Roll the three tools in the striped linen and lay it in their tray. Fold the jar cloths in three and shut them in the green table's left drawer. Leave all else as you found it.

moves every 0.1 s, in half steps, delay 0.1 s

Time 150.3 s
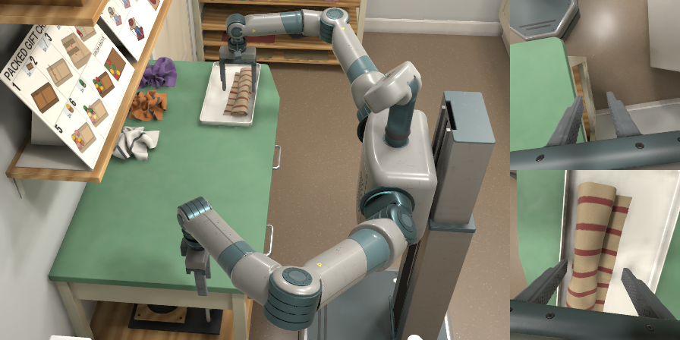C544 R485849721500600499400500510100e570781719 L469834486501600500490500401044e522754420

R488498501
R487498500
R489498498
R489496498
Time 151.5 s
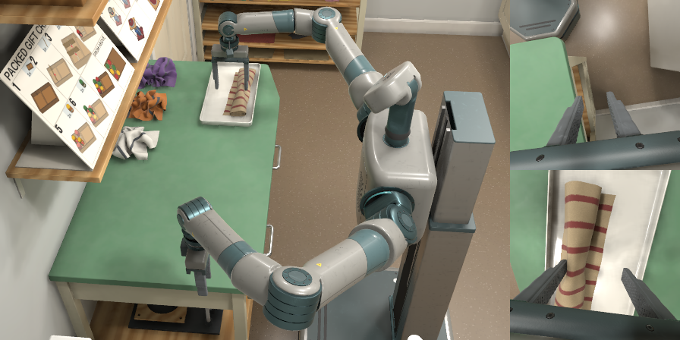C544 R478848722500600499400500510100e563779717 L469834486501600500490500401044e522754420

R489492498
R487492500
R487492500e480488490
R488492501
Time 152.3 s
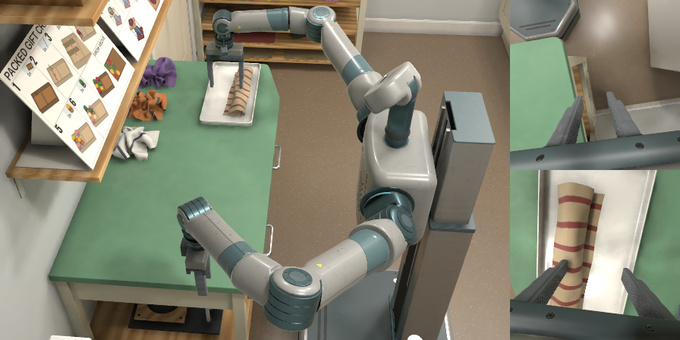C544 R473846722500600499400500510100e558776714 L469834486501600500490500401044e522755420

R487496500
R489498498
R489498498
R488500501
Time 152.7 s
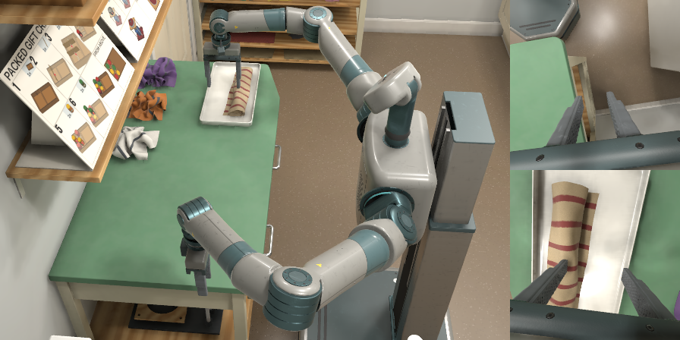C544 R470846722500600499400500510100e556776713 L469834486501600500490500401044e522755420

R488500501
R490500500
R490498500
hold
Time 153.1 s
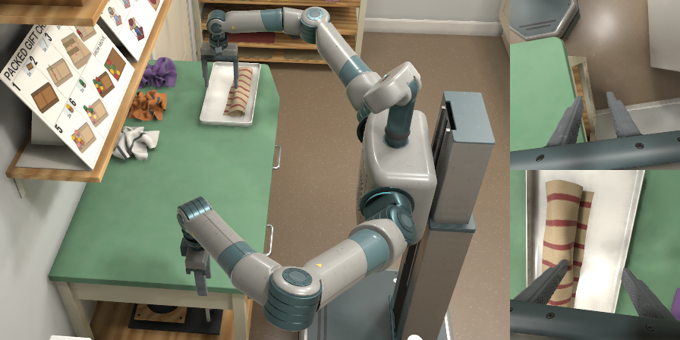C544 R468846723500600499400500510100e553776712 L469834486501600500490500401044e522755420

hold
hold
hold
R510492497500500500460
R519486496502500499460
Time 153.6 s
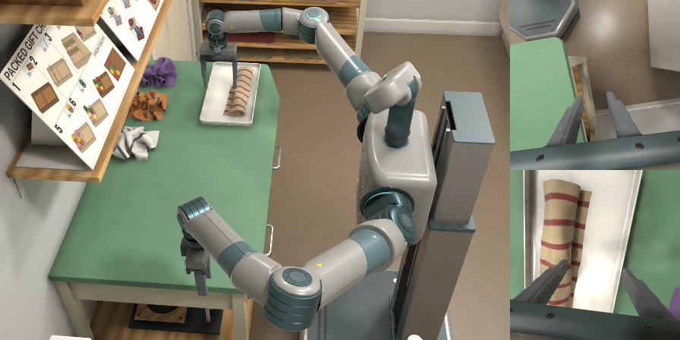C544 R468846723500600499400500510100e552776712 L469834486501600500490500401044e522755420

R534480495503500500460
R542478493501500502460
R552482494500502500460
R555488494500500500475
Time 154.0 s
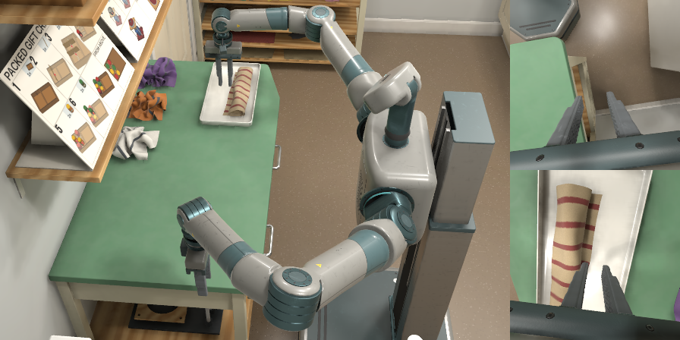C544 R473843722500600501400500510015e558776714 L469834486501600500490500401044e522755420

R557494493
R555498494
R552506494
R548514494
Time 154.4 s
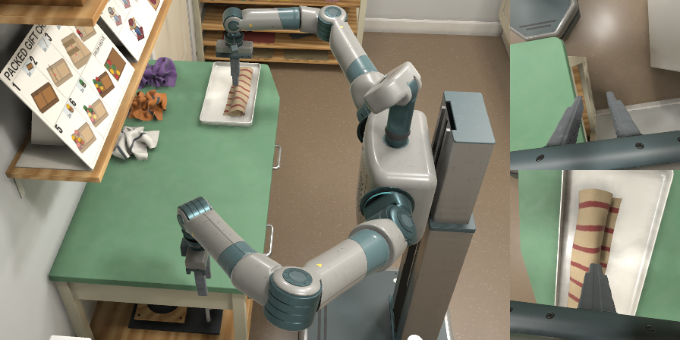C544 R483843721499600501400499510000e568778718 L469834486501600500490500401044e522755420

R538520494
R525520497
R513514498
hold
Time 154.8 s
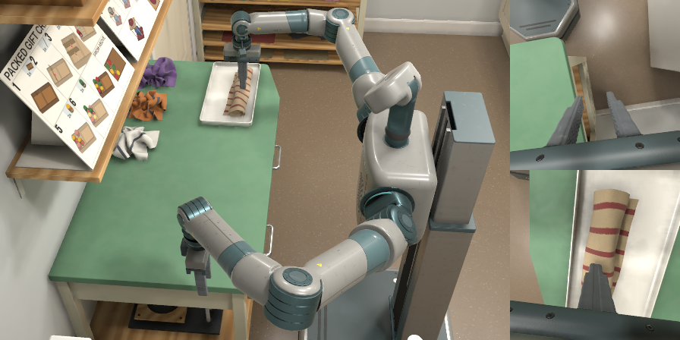C544 R489847721500600501400500510000e574781720 L469834486501600500490500401044e522755420

hold
hold
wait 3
R502500499
hold
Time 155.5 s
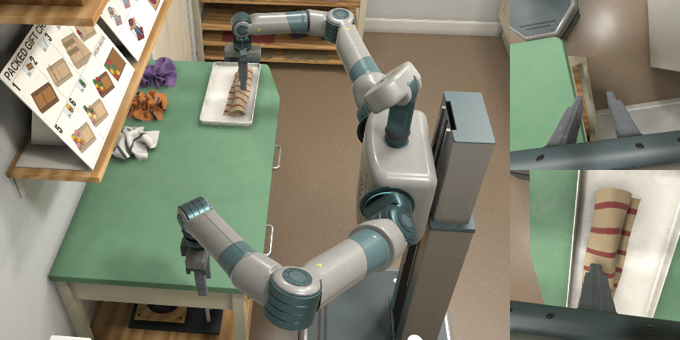C544 R489847721500600501400500510000e575782720 L469834486501600500490500401044e522755420

R502500499
R503500498
hold
R502500499
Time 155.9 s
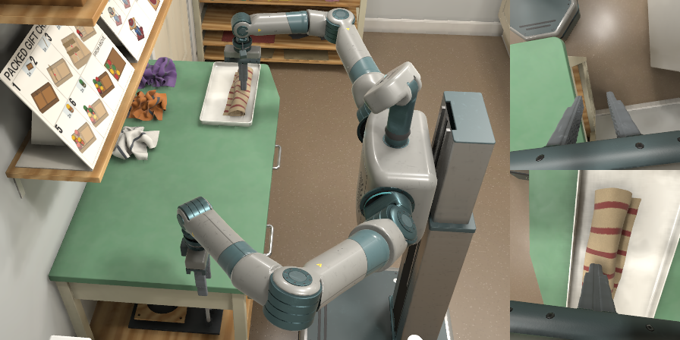C544 R490848721500600501400500510000e575782720 L469834486501600500490500401044e522755420

hold
hold
hold
R500498497
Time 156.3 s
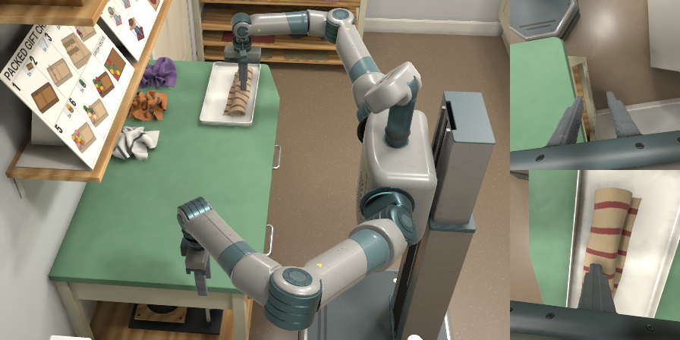C544 R489848721500600501400500510000e575782720 L469834486501600500490500401044e522755420

R498498497
R493500498
R490500500
R488500501
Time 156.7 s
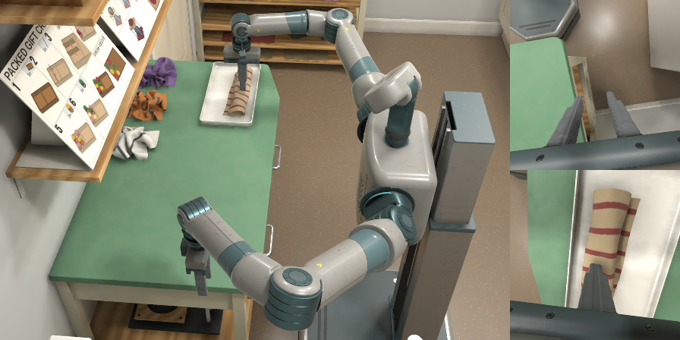C544 R489848720500600501400500510000e574782720 L469834486501600500490500401044e522755420

R488498501
R490498500
R490500500
R490500500
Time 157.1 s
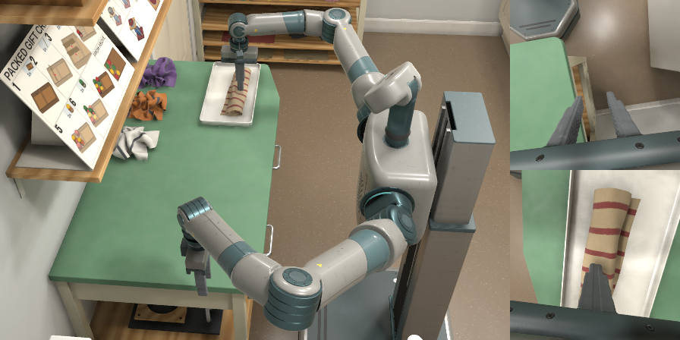C544 R486848721500600501400500510000e572781719 L469834486501600500490500401044e522755420

R490498500
R490498500
R490500500
R488500501
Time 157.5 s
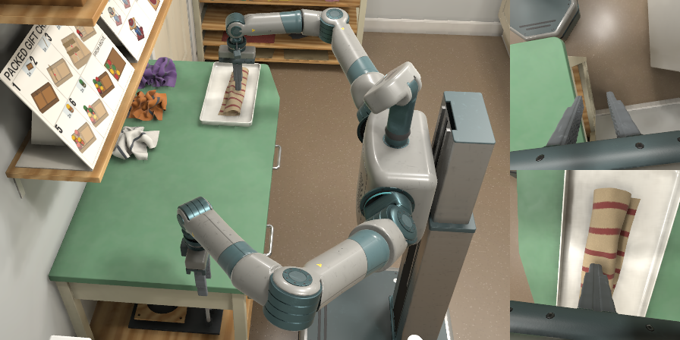C544 R484848721500600501400500510000e570781719 L469834486501600500490500401044e522755420

R488500501
R487498500
R489498498
R490500500
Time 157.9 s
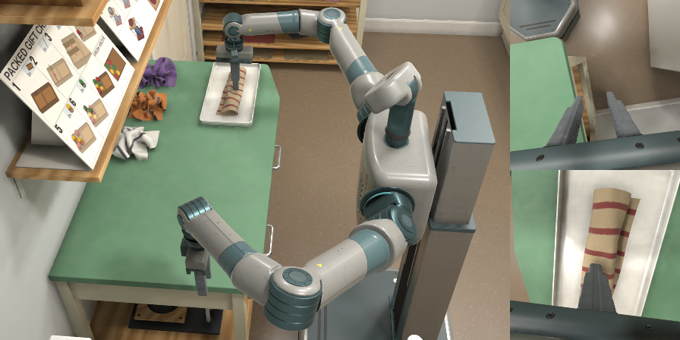C544 R482848721500600500400500510000e567780718 L469834486501600500490500401044e522755420

R488500501
R488498501
R487498500
R490500500
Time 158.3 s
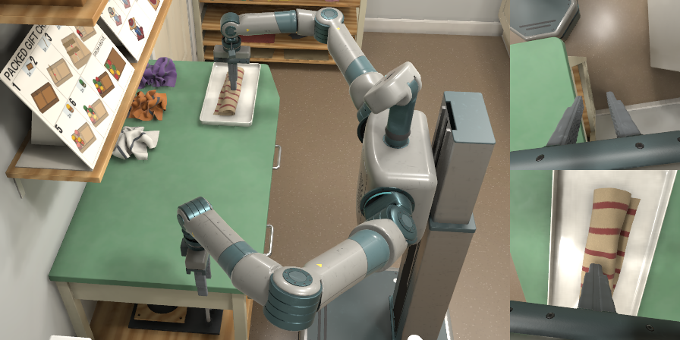C544 R480848721500600501400500510000e565780717 L469834486501600500490500401044e522755420

R490500500
R490498500
hold
hold
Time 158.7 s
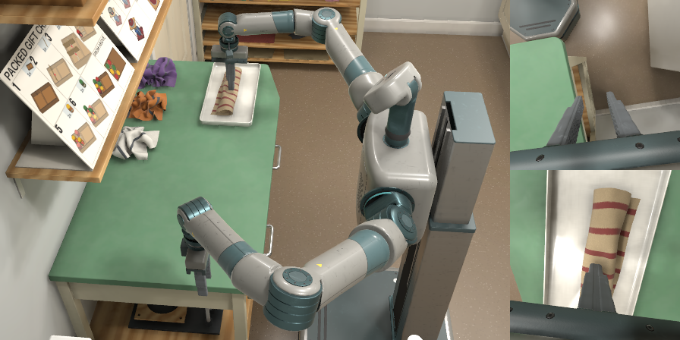C544 R477848722500600501400500510000e563779717 L469834486501600500490500401044e522755420

hold
hold
R502490499500500500540
R502482499500500500540
R502468499498500501540
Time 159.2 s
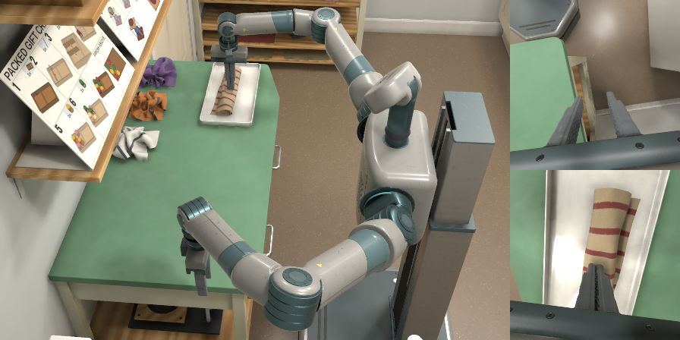C544 R477847722500600501400500510018e563779716 L469834486501600500490500401044e522755420

R500458497498500501511
R499450486500498503500
R497450470502492506500
R496460451503488510500
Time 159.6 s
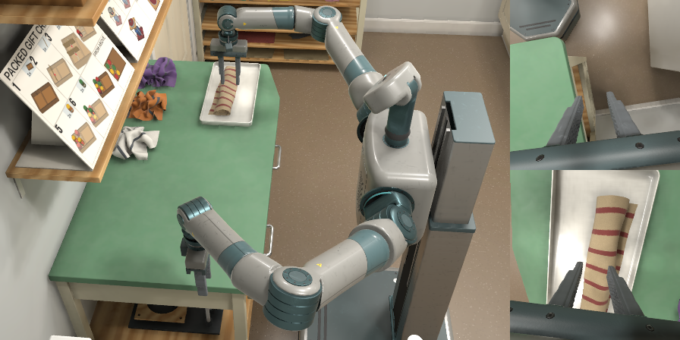C544 R477840720499600500400499509045e563777716 L469834486501600500490500401044e522755420

R495472439504484512500
R493480433502482513500
R492486432502482513500
R490486430502482513500e506494501
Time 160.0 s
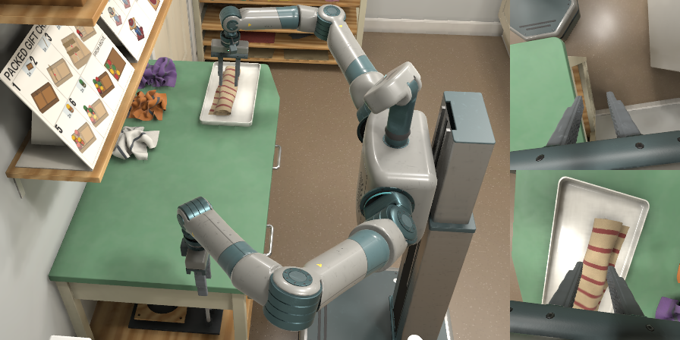C544 R475836710491600502400491499045e566777717 L469834486501600500490500401044e522755420

R492486432502482513500e504490499
R492486439502484513500
R494488448501488512500
R497492460502490509500
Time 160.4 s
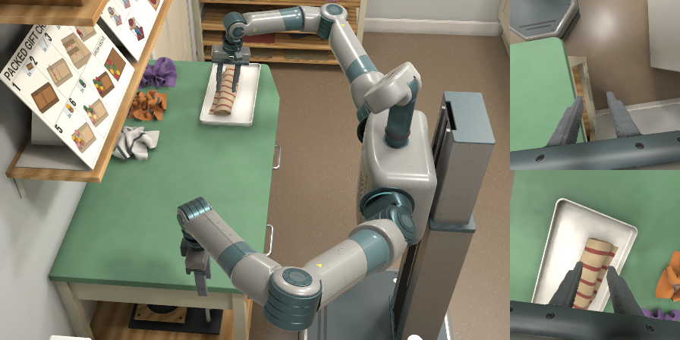C544 R473834698483598503402483488045e567775717 L469834486501600500490500401044e522755420

R499494471499492506500
R500494483
hold
R502498496500500500500
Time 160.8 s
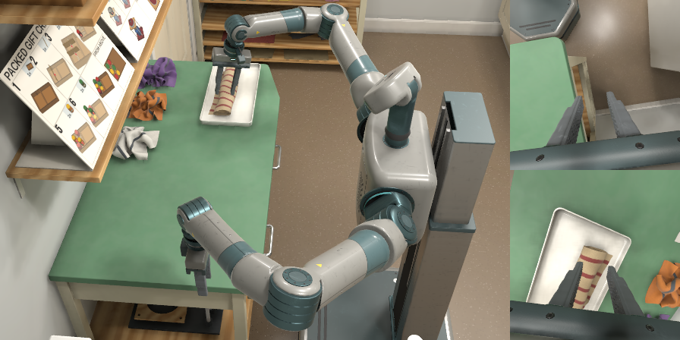C544 R473833694479598502403480484045e568776717 L469834486501600500490500401044e522755420

hold
R502498499
B500499500
B501492500
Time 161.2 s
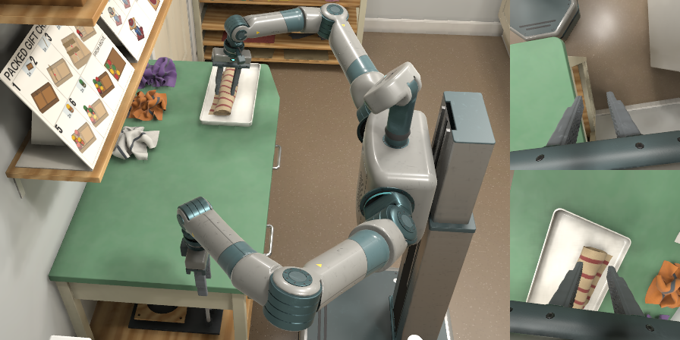C544 R473833693479598502403480484045e568776717 L469834486501600500490500401044e522755420

B503478499
L501496504498500501500 B505463499
B506452499
B506445499
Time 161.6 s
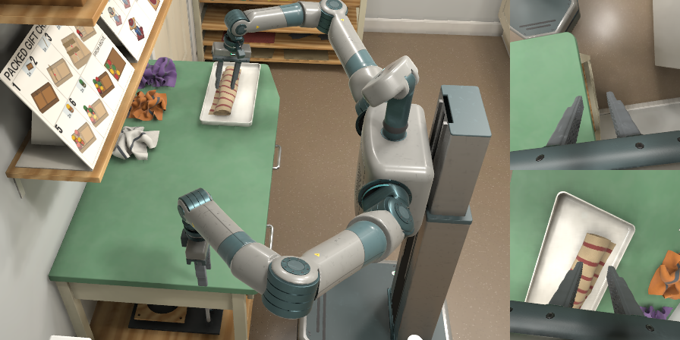C544 R473832705479598503403480484045e568775726 L468834497500600500489500401044e521755429

B506444498
L505500496 B506447498
B506455499
B505466499
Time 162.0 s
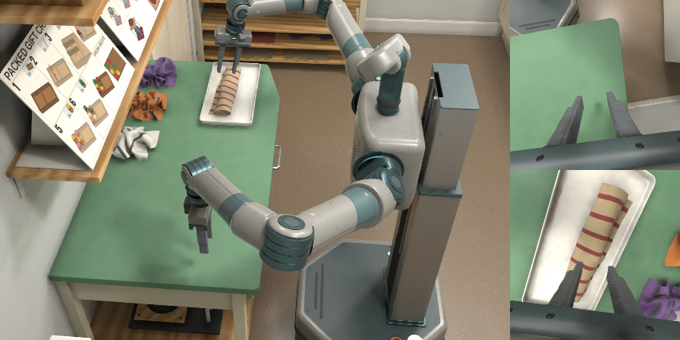C544 R473833730479598502403480485045e568776751 L468834523500600499489499401044e520754454

B502481499
hold
hold
hold
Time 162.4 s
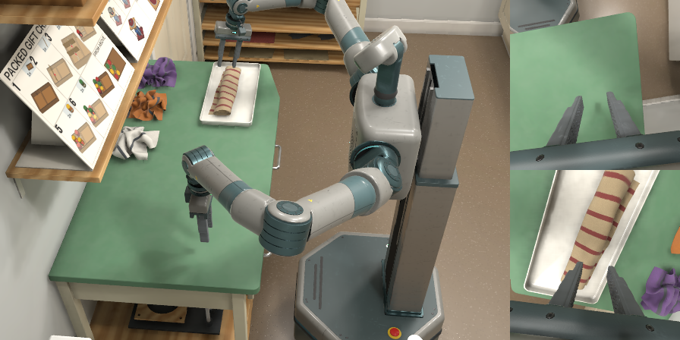C544 R473833737479598502403480485045e568775760 L467834529500600499489499401044e520755463

hold
hold
hold
hold
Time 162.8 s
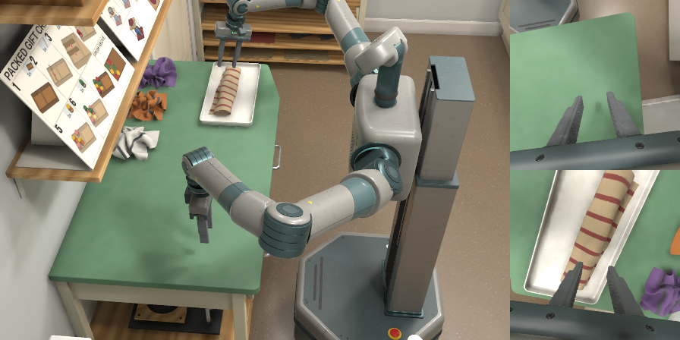C544 R473833737479598502403480485045e568776760 L467834529500600499489499401044e520754463

hold
R492498499500502503500
R479500498499504506500
R464502499498506507500
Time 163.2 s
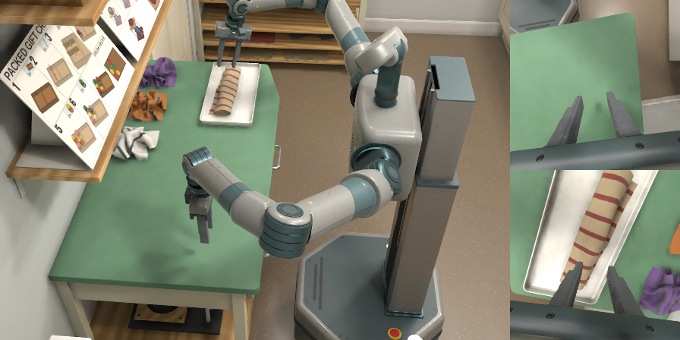C544 R472833737479598502403479486045e568776760 L467834529500600500489500401044e520754463

R450504497499506508500
R438504497500508513500
R425504497498512517500
R418506497496512518500
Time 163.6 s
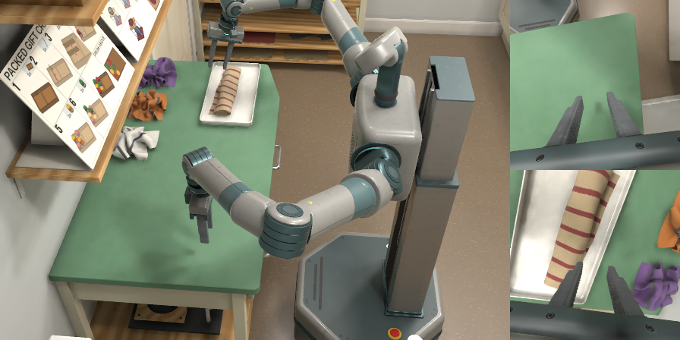C544 R462834737473596502404473490045e563775759 L467834529500600499489500401044e520754463

R416506498496512518500e453494481
R415506497499512518500
R416502498499514518500
R416504498497514520500
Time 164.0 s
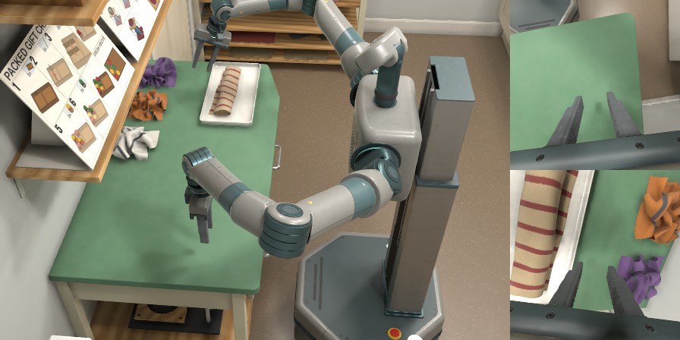C544 R447835737463593503407463498045e555774755 L467834529500600499489499401044e520755463

R418504497496512518500
R426504498498510517500
R436502498498510514500
R452500499500508513500
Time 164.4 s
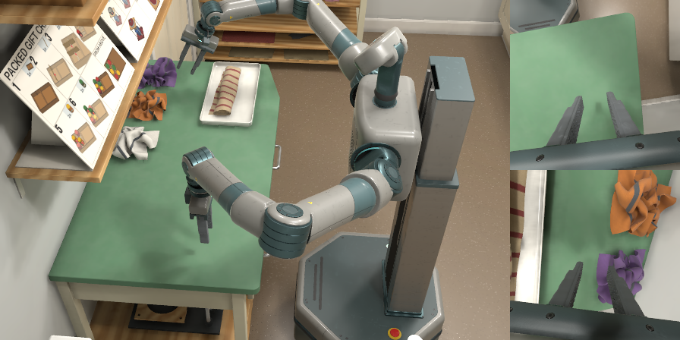C544 R432837737455589504411455506045e547775752 L467834529500600499489499401044e520755463

R464498499500506510500
R482498499
hold
hold
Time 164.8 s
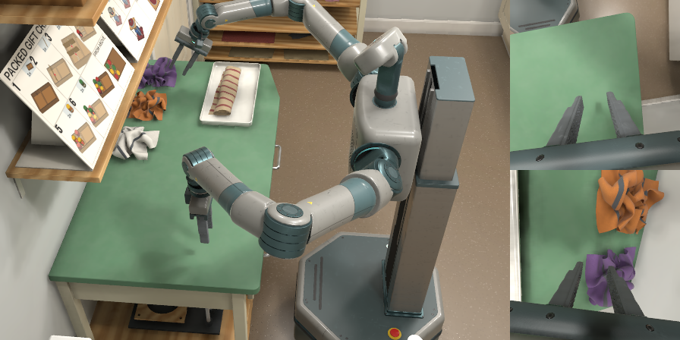C544 R426837736451587505414450509045e543776750 L467834529500600500489500401044e520755463

hold
hold
hold
R503498500
hold
R503498500
R503498500
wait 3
R501496492 L494498509500504503500
R500496480 L487498520500510503500
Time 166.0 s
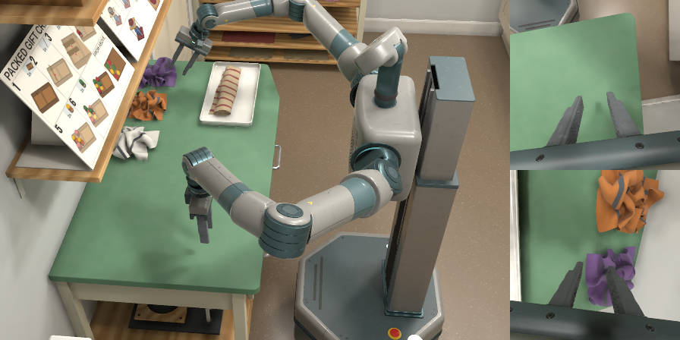C544 R426837737450587505414450509045e543776750 L467834529500600500489500401044e520755463

R499494466e487488490 L478500534499516506500
R499494456 L468500544499522508500
R499492443 L459500558497528512500
R501492434 L452498569497534512500
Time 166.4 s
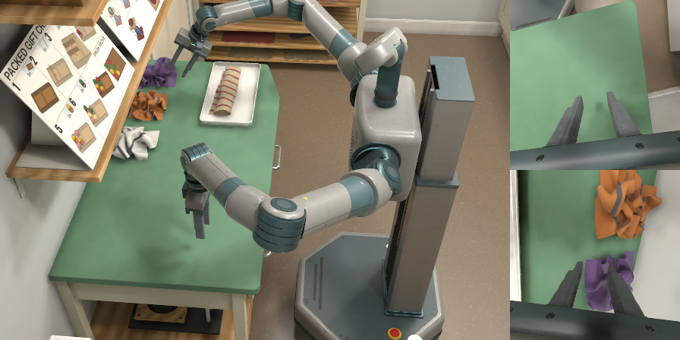C544 R426837732450587505414450509045e542775749 L463834534497600499480498402044e516753468

R500492427 L447498575496536515500e449488566
R500492427 L445498577498536514500e453490563
R499490426 L446498578498536514500e454492565
R501490424 L446498578496538515500
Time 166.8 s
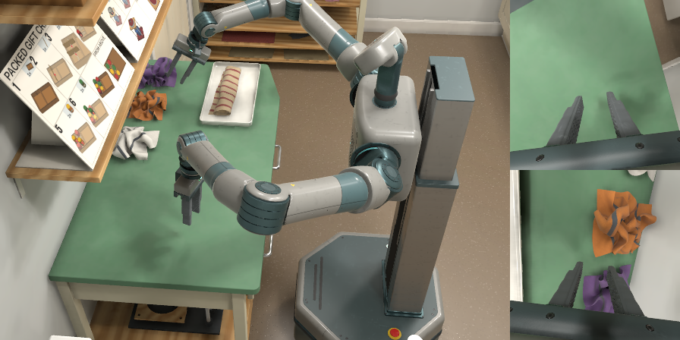C544 R425836720450587506414450509045e538773746 L454834548489599498460494409044e507751479

R499492426 L446500578496538515500
R499494426 L446498578498538517500
R499494426 L449500576496538515500
R499494426e467486470 L450500573496538515500e466504561
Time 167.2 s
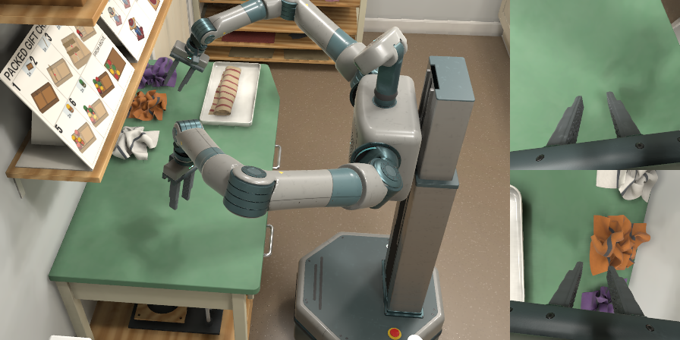C544 R425835706450587506414450509045e534770742 L444834562480598499440487421044e499751490

R497496430e470486470 L456500568492536513500
R497498432498498501500e469486468 L461500564491536514500
R495500436e466494468 L465502559488536514500
R493502438e465496466 L465504556488536514500
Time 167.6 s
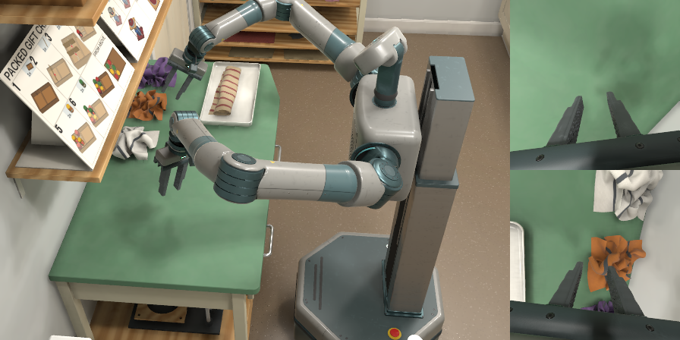C544 R424834693450587505414450509045e528768737 L435835575472596501425479438044e494751501

R495502436 L467504555488536514500
R496502438 L467504555488536514500
R496502438500500500500 L468502554487534512500
R494502439 L469502556487534512500
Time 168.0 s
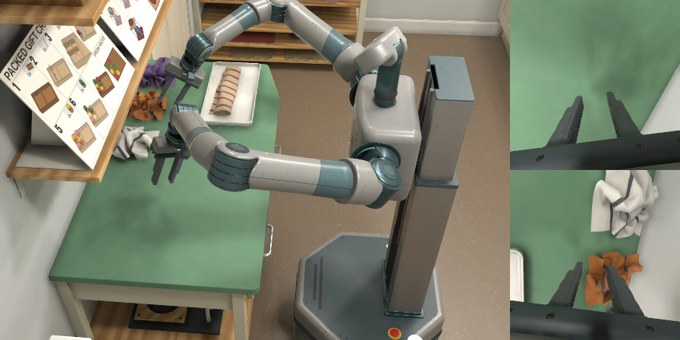C544 R422835682450587505414450509045e523766731 L429836585465594500415468458044e490752511

R494502439 L469502556487536512500
R494502439 L468502557488536514500
R494502439 L468502557488536514500e485512554
R494502439 L469502556487534512500e487512552
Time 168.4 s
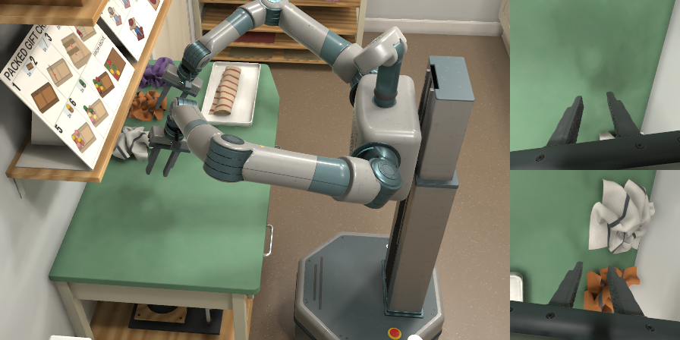C544 R421836671450587505414450509045e517766725 L423836596458591501411459481044e487753521

R493502445 L473502550488532511500e489512546
R495502454 L477502542492526509500e490514537
R497500462 L481500532493520508500
R500498473 L486500525495516506500
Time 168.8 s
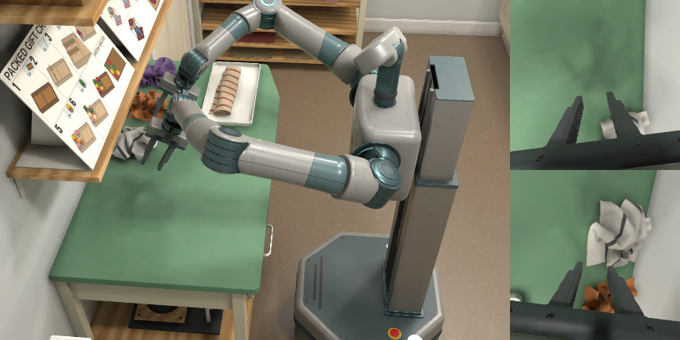C544 R419837662450587505414450509045e512766718 L417837605453588503412453502044e485755529

R502498483
hold
hold
R502498499 L502498499
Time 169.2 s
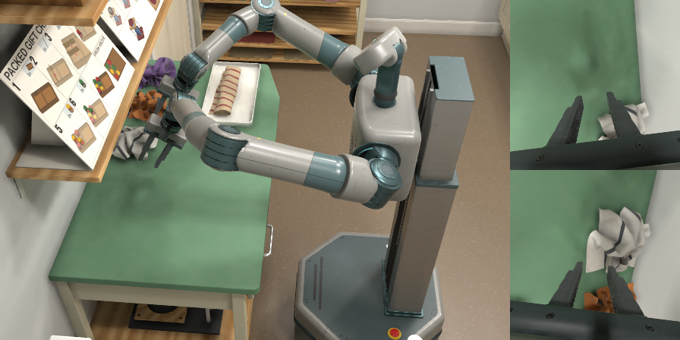C544 R419837658450587505414450509045e511765716 L415838609451587505414450510044e484756532

hold
E502499
E519497
E547494
E576492
E589490
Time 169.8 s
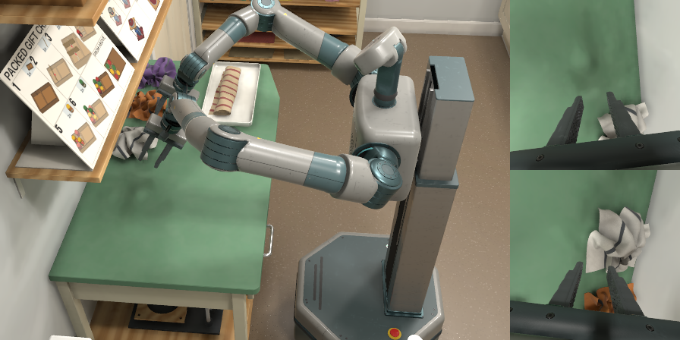C544 R419837658450587505414450509045e511766716 L415838609451587505414450509044e484756532

E581491
E553494
hold
hold
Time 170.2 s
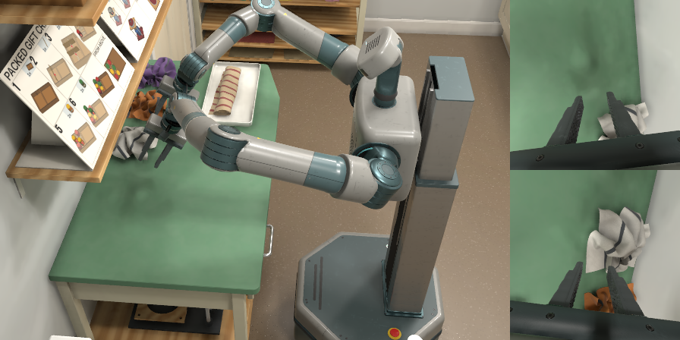C544 R419837658450587505414450509045e511766716 L415838609451587505414450509044e484756532

hold
hold
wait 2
R502498502502496500492 L502498502502496500491
R503498505506492499500 L501498504504492499500
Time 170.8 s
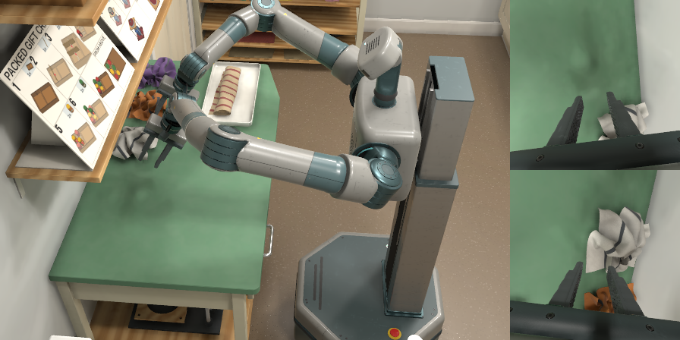C544 R419837658450587505414450509045e511766716 L415838609451587505414450509044e484756532

R504498511508484500500e502496502 L499500506508486498500
R507498515512480500500 L498500509512482500500
R508500519516472499500 L498502513514476499500
R508498521518468498500 L497500515516472497500
